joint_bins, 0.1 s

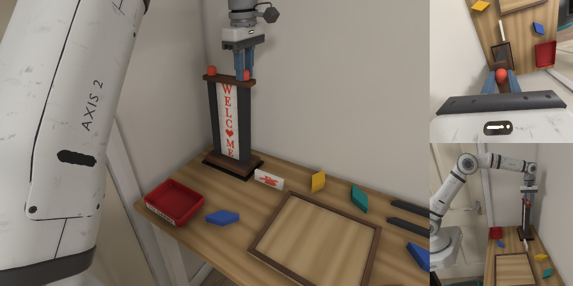R joints -10 37 67 0 76 115, 691 115 326, 0 0 -100, -97 25 0, 26. Torso joints 536. Base. Camera 113 -180 526, 68 49 -54, 54 -84 -8

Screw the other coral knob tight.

128 128 128 128 128 167 0 128 128 128 128
